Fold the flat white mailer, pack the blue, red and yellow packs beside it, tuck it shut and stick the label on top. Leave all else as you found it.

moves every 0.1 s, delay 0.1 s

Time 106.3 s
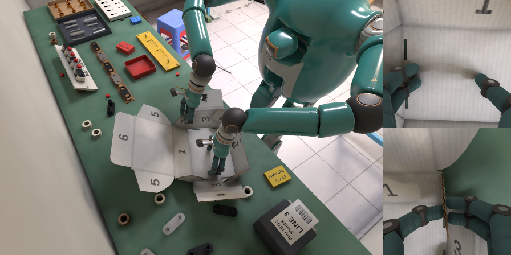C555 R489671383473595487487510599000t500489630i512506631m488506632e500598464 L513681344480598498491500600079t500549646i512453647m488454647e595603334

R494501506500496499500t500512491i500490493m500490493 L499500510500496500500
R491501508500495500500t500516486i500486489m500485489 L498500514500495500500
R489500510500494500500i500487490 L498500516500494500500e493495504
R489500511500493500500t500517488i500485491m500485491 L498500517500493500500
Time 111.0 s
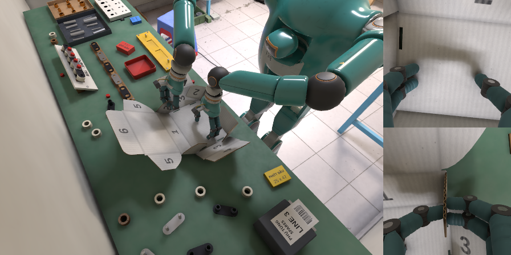C555 R472671400465593492454490588000t500490630i512506630m488504631e495595477 L508682380485598487445503584080t500549646i512453647m488451646e576602350

R518505506495499509500
R519507507495499508500
R518509506495499507500
R515510505496499506500 Lm500506503
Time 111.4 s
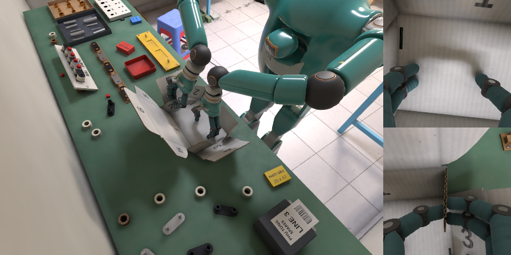C555 R478673404452586486456490589000t500490630i512506630m488504631e494595481 L508682380485598486445504584081t500549646i512453647m488450647e576602350

R514510504497498505500t500518486i500484491 Lm500506502
R511510502498498503500
R509508501
R507506499501499500500 L501514498t500499500m500507502
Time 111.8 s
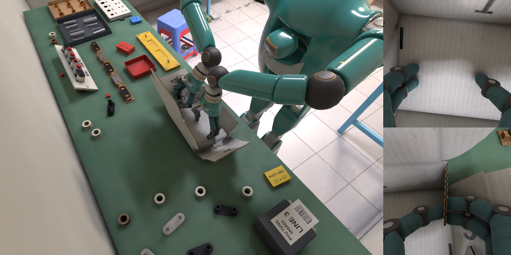C555 R482676406445581482457491590000t500490630i512506630m488504631e494597482 L508682380485598486445504584081t500550646i512453647m488451647e576602350

hold
hold
hold
R502503498 Lt500509500i500490500m500497503
R501504498 L502513499t500515500i500484500m500489503
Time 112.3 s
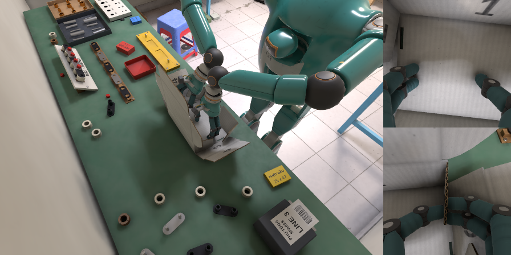C555 R482677406444581482457491590000t500490630i512506630m488504631e494597481 L508682380485598486445504583081t500549646i512452647m488451647e576602350

R500505499 L503506499t500517499m500486502
R499505499 L505497499503500501500t500509499m500485500
R499505499t500518485i500485492 L507479499502499501500t500503500m500486498
L507458501501498502500t500499501m500494498
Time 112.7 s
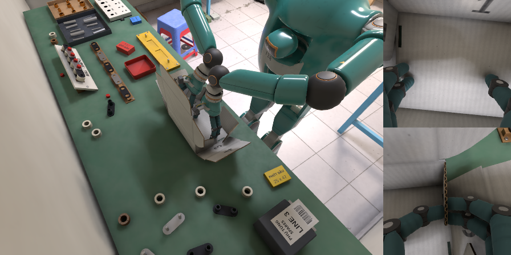C555 R482677406445581482457491590000t500490630i512506629m488504631e493598482 L510680380486598487445503583111t500565645i512437647m488438649e577599348

L511449500502494505500m500500499
L517452496504489508500t500499500m500503499
L522454490507483513500
L525460486509479515500e545478472
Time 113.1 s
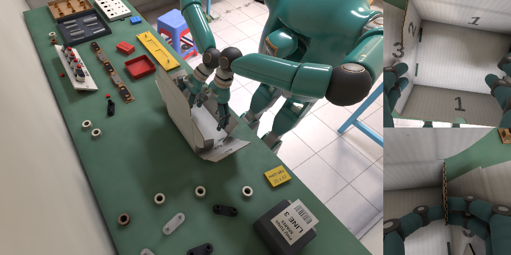C555 R482677406445581481456491590000t500490630i512506630m488504631e494597482 L515658380477597488435494576110t500564646i512437647m488437647e589587340

Ri500486493 L525474480513477513500e548488473
L525488474516476510500e552499473
L526502468520476506500e555509474
L526509464522476505500e557512478
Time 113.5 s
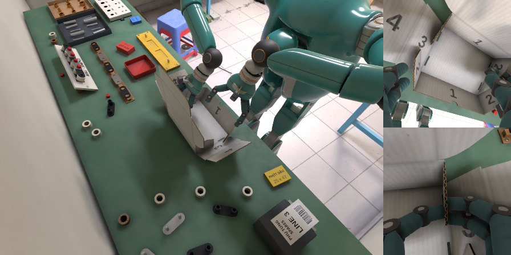C555 R482677406445581481456491590000t500490630i512506630m488504631e494597482 L526648370461592496417467545110t500564646i512437647m488437647e612585328

L526512463522476505500
L526512464522477505500
L526512465522477504500
L526513464522477504500
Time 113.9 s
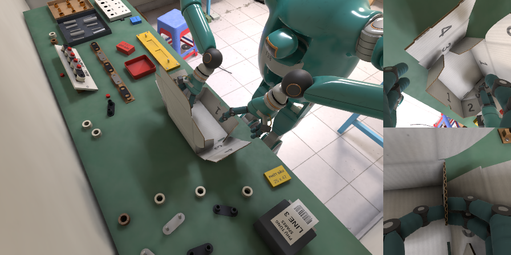C555 R482677406445581481456491590000t500490630i512506630m488504631e494597482 L538653355453587511412452500110t500564646i512437647m488437647e637590323

L524516467520479504500
L521521472517482504500
L515530481512487503500
Ri500486494m500485488 L509537489507492501500e505510499
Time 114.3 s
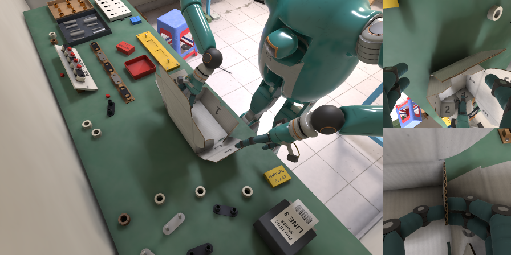C555 R482677406445581481456491590000t500490630i512506630m488504631e494597482 L548660343443580519421453461110t500564646i512437647m488437647e652592324

Re501499498 L503533495503497500500e496510498
L500523499
L499511500
hold
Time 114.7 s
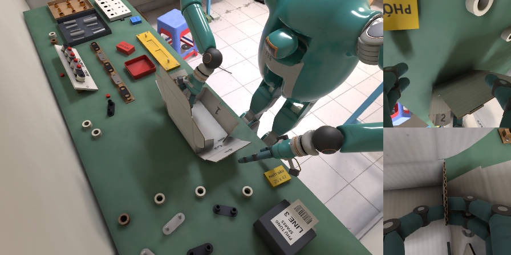C555 R482677406445581481456491590000t500490630i512506631m488504631e494597482 L549672341441578520423454455110t500564646i512437647m488437647e651596323

hold
hold
L493497512500500501500
L486494525500499501500
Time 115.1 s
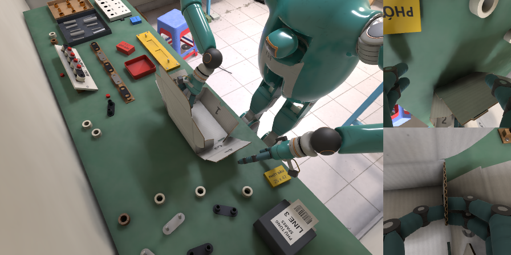C555 R482677406445581481456491590000t500490630i512506630m488504631e494597482 L548672343441578520424453455110t500564646i512437647m488437647e650596323

L483493529
L483493529500499501500
L484492529500498501500
L484492529
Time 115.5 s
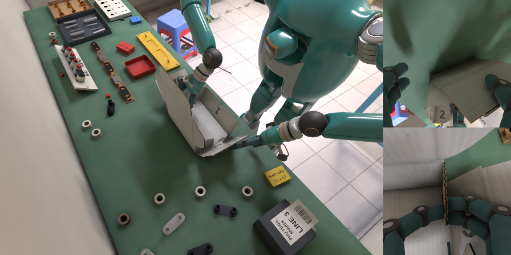C555 R482677406445581481456491590000t500490630i512506630m488504631e494597482 L541668355439577518425452454110t500564646i512437647m488437647e642598322

L484493529500499501500e477505499
L484493527500499501500e477504500
L490496517
L496498505
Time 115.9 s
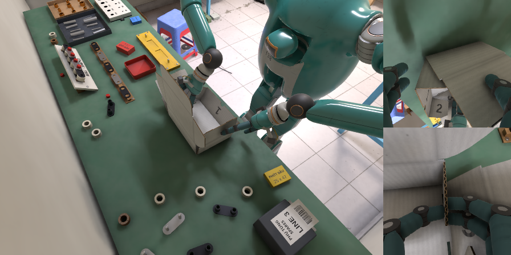C555 R482677406445581481456491590000t500490630i512506630m488505631e494597482 L535665366438577517427451453110t500564645i512437647m488437647e634600322

hold
hold
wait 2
L500502500
hold
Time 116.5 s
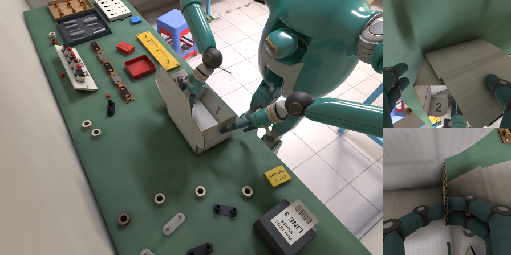C555 R482677406445581481456491590000t500490630i512506630m488505631e494597482 L535665366438577517426451453110t500564645i512437647m488437647e633600322

hold
hold
R500505500 L491501509
L484501518
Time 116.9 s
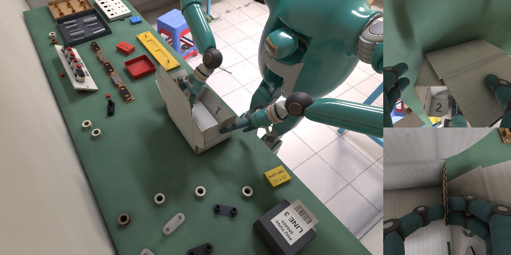C555 R482677406445581481456491590000t500490630i512506630m488504631e494597482 L534666367438577517426451453110t500564645i512437647m488437647e632601322

R500506500 L480501517500501500500
R500506500 L481501510500502500500
Rt500518484i500487494 L488500505
L495500502
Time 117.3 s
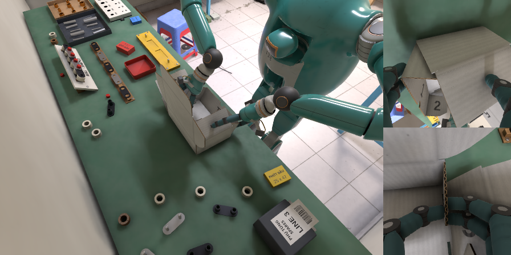C555 R482677406445581481456491590000t500490629i512506630m488505631e494597482 L527666372439577518426451454111t500564645i512436647m488436646e624604323

Li500501500
R500506500501499499500
Lm500501500
L498501500499501500500t500496500i500500499
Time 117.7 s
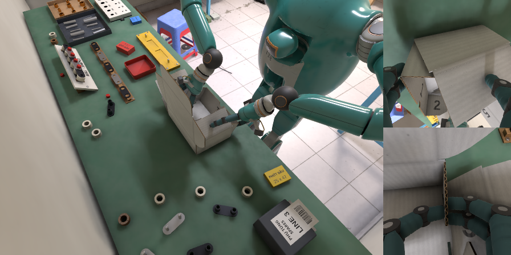C555 R482677406445581481456491590000t500491629i512506630m488505631e494597482 L527666372438577517426451454111t500564645i512436647m488436646e623604323

L498501500499501501500t500488500i500499500
L497501500499501502500
L497502500499501502500t500490500
L497502500499501502500t500492500i500501500
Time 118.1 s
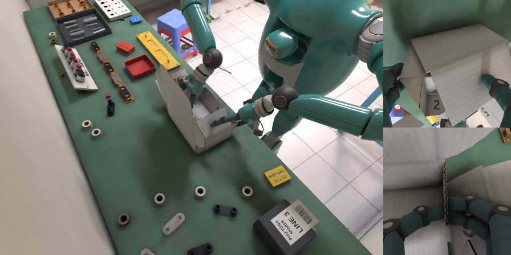C555 R482677406445581481456491589000t500491629i512506630m488505631e494597482 L526666372436575517427448455105t500557645i512434646m488436646e623605323

L497502499499501503500
L497502499499501503500t500499501m500502501
L497502499499501502500t500493502i500512502m500512502
L496502499498501501500t500479501i500523503m500523502e497499500
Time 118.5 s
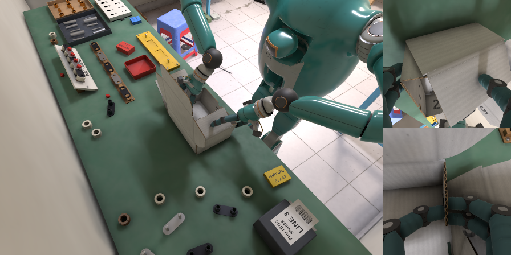C555 R482677406445581481456491589000t500491629i512506630m488505631e494597482 L525666372434573516429445456100t500554646i512436646m488438647e624607323

L494504501499504498500t500469498i500530503m500530501e491493501
L494507503500508493500
L494507504500509490500t500481496i500520499m500515498
L494507504501508489500t500492498
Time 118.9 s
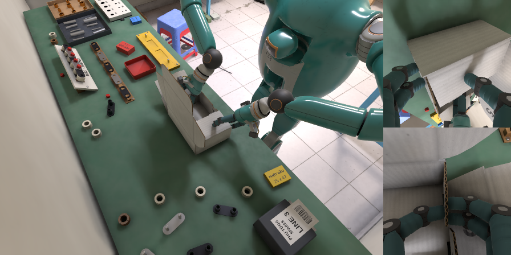C555 R482678406445581481456491590000t500491629i512506631m488505631e494597482 L523668373441578521421451463055t500530645i512454649m488463648e619602324

L496506503501505493500t500496499i500512498m500505499
L497503501t500493496i500515497m500508498
Lt500497496i500510498m500504499
Lt500501497i500506499m500500499
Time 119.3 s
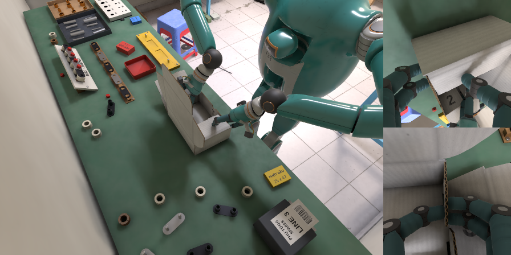C555 R482678406445581481456491590000t500491629i512506631m488505631e494597482 L523669374447581524417456467046t500528642i512461647m488468646e616601325

L498502499500500499500t500505498i500502499m500496499
Lt500507500i500499500m500494499
Lt500507500i500498500m500494499
Lt500506500m500495499
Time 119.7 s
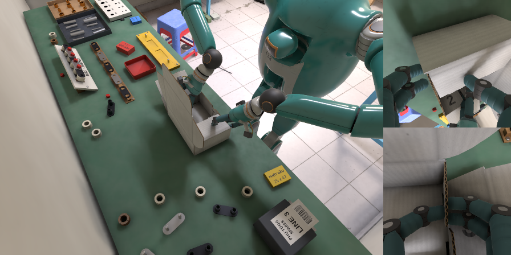C555 R482678406445581481456491590000t500491629i512506631m488505631e494597482 L522669374448582524416456467055t500534641i512460646m488464645e615601325

Lt500505500i500498500m500496500
hold
Lt500503500i500499500m500498500
hold
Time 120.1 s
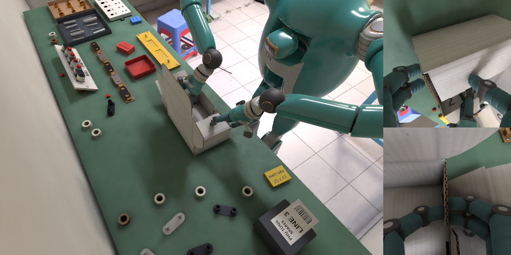C555 R482678406445581481456491590000t500491629i512506631m488505631e494597482 L522669374448582524416456467063t500539640i512457646m488460645e615601325

hold
Lm500499500
L499500497500501494500t500502501i500499500m500498500
L498496495499503483500t500505503i500497500m500496501
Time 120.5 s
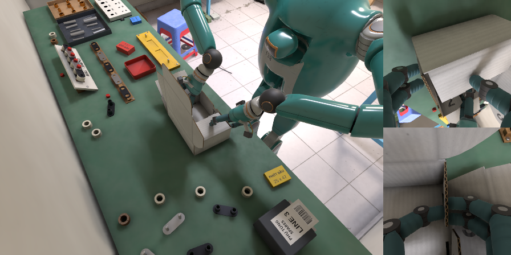C555 R482678406445581481456491590000t500491629i512506631m488505631e494597482 L523669374450583524415459467066t500540640i512456646m488459645e614600325

L497492494499506474500t500509504i500495500m500492501
L497490495500507470500t500510504i500495500m500492502
L498491494495515473500t500508503
L498493488485532479500t500506502
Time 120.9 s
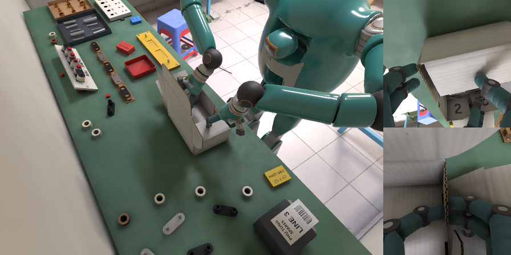C555 R482678406445581481456491589000t500491629i512506631m488505631e494597482 L522665371489596525402494481083t500550645i512451646m488450647e598595333

L497497484479544491500
L496502483477548505500t500503501
L497504485481540511500
L499503492491520507500t500501500
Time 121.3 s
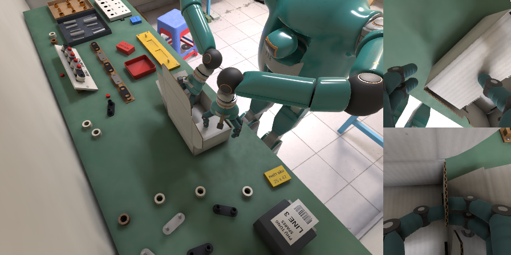C555 R482678406445581481456491589000t500491629i512506631m488505631e494597482 L521664364496600497410498544088t500555646i512450646m488450647e591592337

Lt500499500
L500501499500500500500t500497500
hold
Lt500496500
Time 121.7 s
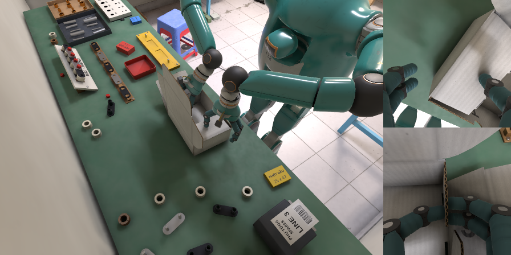C555 R482678406445581481456491589000t500491629i512506631m488505631e494597482 L521664364494600495413497549088t500555646i512450646m488450647e592592337

L499502498499502502500t500493500i500506501m500505500
L496504494498508508500
L494506492498511513500i500505500
L493507493498511514500t500496500i500504497m500505498
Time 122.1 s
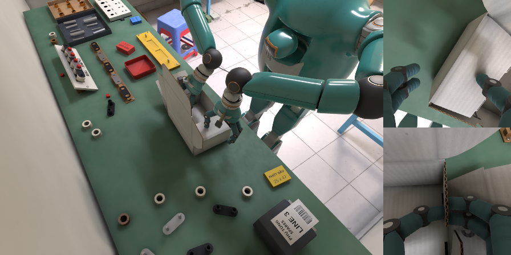C555 R482678406445581481456491589000t500491629i512506631m488505631e494597482 L520666362482598495419488557078t500550646i512455647m488454647e596592334

L493507496499511514500i500504495m500505497
L492506497500510514500t500497500i500505494m500505495
L492506497501510514500t500497499i500505493m500505493
L492506497502510513500t500496497i500504493m500504493
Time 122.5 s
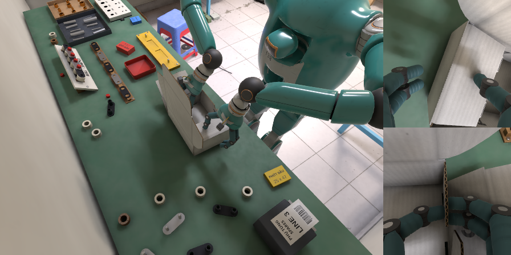C555 R482678406445581481456491589000t500491629i512506631m488505631e494597482 L516668360461592499433472569068t500546645i512462640m488461642e604596330

L492506497502509513500t500496496i500504493m500504493e516508493
L491506498503508513500t500494493i500504493m500504493
L491507498504508513500t500495494i500505495m500504494
L490510499505508512500t500495494i500505497m500505496
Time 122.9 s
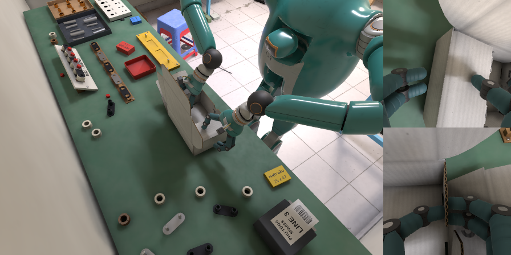C555 R482678406445581481456491589000t500491629i512506631m488505631e494597482 L512670360444582510450457575057t500541639i512467632m488467633e610601327

L488511499498511509500t500495494i500505499m500505498
L485514500485516502500t500496497m500504499
L486516502478514493500t500501503i500505500m500505500
L492516502481502486500i500505500m500505500
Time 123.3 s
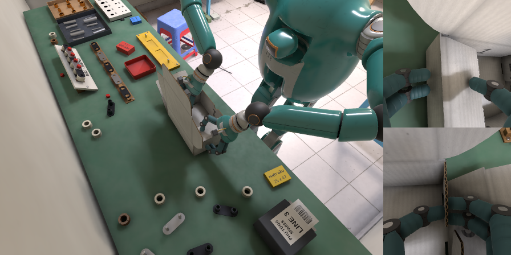C555 R482678406445581481456491589000t500491629i512506631m488505631e494597482 L506675360444582508468469589049t500538635i512472631m488472631e604603329

L497516501485493484500i500505500m500505500
L499516499487491485500t500494499i500502499m500502499
L500516499488492486500t500481490i500507497m500506497
L500514499490494489500t500474485i500512494m500511494e474498519
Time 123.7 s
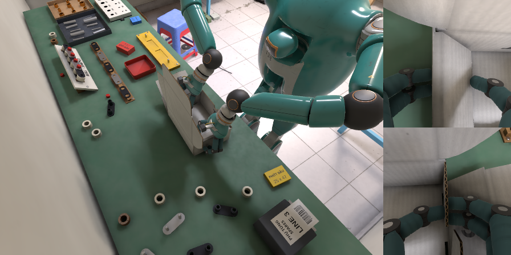C555 R482678406445581481456491589000t500491629i512506631m488505631e494597482 L506682359464592485454496589042t500535636i512476630m488476630e590602337

L500511499492496493500t500477487i500514494m500514494
L500508500496498497500t500488494i500515495m500515495
L500505502t500492497i500515496m500514497
L500504503503501501500i500514496m500513497
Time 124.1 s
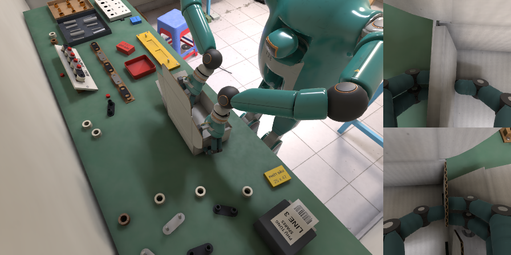C555 R482678406445581481456491590000t500491629i512506631m488505631e494597482 L507684357470593476451506587015t500517626i512485626m488485626e586601341

L500504503505502502500t500492498i500514496m500513496
L499503504506503503500t500491498i500515496m500514496
L499503505506503503500t500491498i500514496m500513496
L498502504506503503500t500491497i500514496m500513496
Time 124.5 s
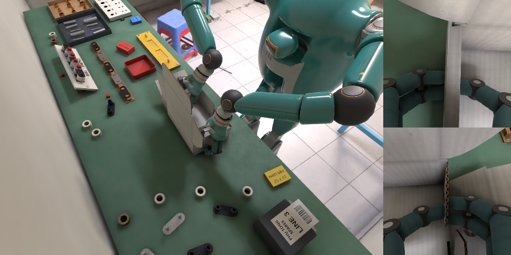C555 R482678406445581481457491590000t500491629i512507631m488505631e494597482 L508684357467593483453499588005t500513626i512491626m488491626e590602338

R501504499 L498503504507503503500t500490496i500514494m500513495
Rt500517486i500485493 L498503504507503503500i500514494
L498503504505503503500m500513494
hold
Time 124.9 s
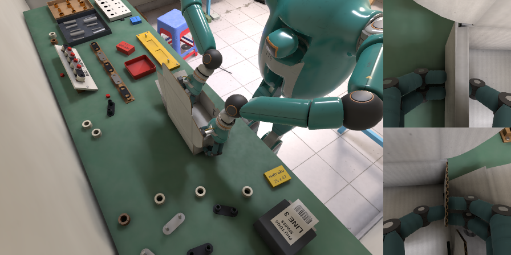C555 R482678406445581481457491590000t500491629i512507631m488505631e494597482 L508684357463592491456490589005t500514628i512492627m488492627e593603335

hold
hold
L498503503497499499500t500491495i500512494m500511494
L499502502492497497500t500494498i500509496m500508496
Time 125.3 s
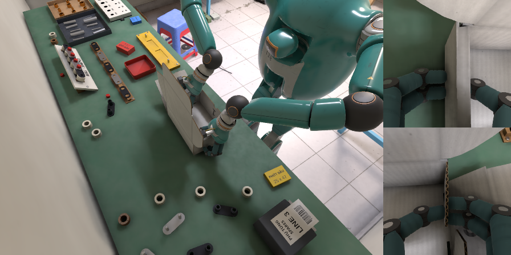C555 R482678406445581481457491590000t500491629i512507631m488505631e494597482 L508684357463592489455492589005t500515629i512492628m488493627e593603335

L500502501490496497500t500498500i500506497m500505497
L501501500490496498500t500500501i500505497m500504498
L501497499491497504500t500501501i500504498m500503499
L501494500492499511500t500501500i500503498m500502499
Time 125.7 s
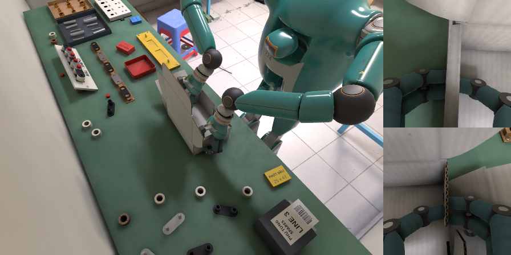C555 R482678406445581481456491590000t500491629i512506631m488505631e494597482 L508683356465590473450506587006t500516629i512493628m488493628e588601338

L500492500492500515500t500501500i500501500m500501500
L500491500492500516500i500500501m500499501
L500491501492500516500m500498501e505504496
L499492501492500515500t500500499
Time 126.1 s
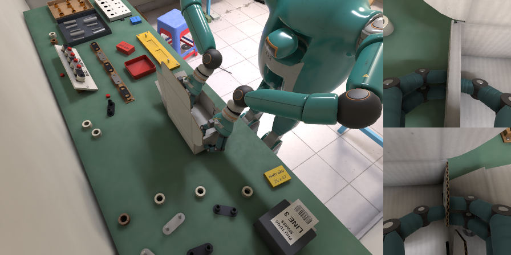C555 R482678406445581481456491589000t500491629i512506631m488505631e494597482 L508679356446575463449505586009t500518630i512492630m488492629e592602336

L499492500492500515500t500497499i500502500m500501501
L499493500493500514500m500502501
L500496501495500509500
Li500503499m500502500
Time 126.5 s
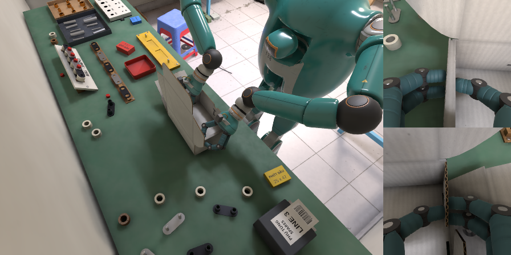C555 R482678406445581481456491589000t500491629i512506631m488505631e494597482 L508676356433559456448504585007t500516629i512492631m488492630e594606335

Lt500498499
Lm500502499
hold
L499504500
L499507500
L500508501
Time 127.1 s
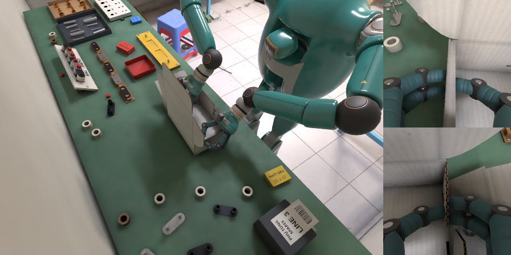C555 R482678406445581481456491589000t500491629i512506631m488505631e494597482 L508676355433559456448504585007t500516629i512492631m488492630e593607335

L500508501
L500510501
L500511501
L500512501
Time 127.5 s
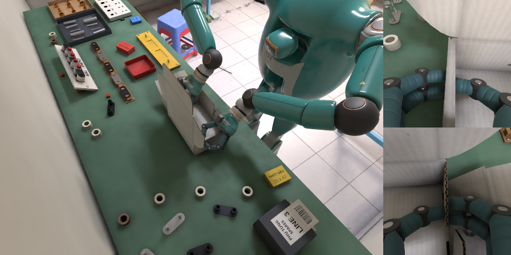C555 R482678406445581481456491589000t500491629i512506631m488505631e494597482 L507677356433559456448504585006t500515629i512492631m488492630e593608335

L501512500500500500500
hold
L500511500
hold
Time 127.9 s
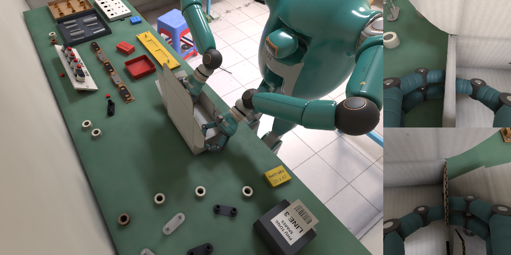C555 R482678406445581481456491589000t500491629i512506631m488505631e494598482 L508678356434561457448504585007t500515629i512492631m488492630e593608335

hold
Rt500509494i500492497m500492495 L500509500t500496498i500505498m500504498
R500502499500499499500t500500501i500499500m500499500 L500508500t500492496i500508496m500508497
R499501499t500498500i500501500m500501500 L500507500t500489493i500511493m500511494
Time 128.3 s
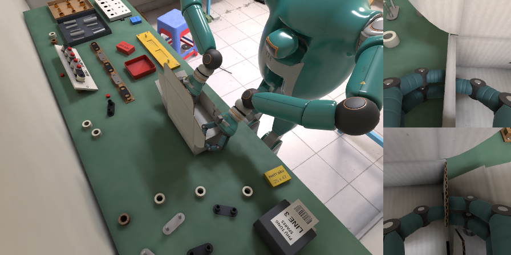C555 R482678406445581481456492589000t500490630i512506631m488505631e494598482 L508678356434561457448504585005t500514628i512492631m488492630e593608335

R498499500t500497500i500503500m500503500 Li500511494
R499495500501500498500t500496500i500504500m500504500 L500506500t500489494i500512494m500511494
R500490500501499497500t500492500i500509500m500510500
R501482501502499496500t500486501i500516500m500517500
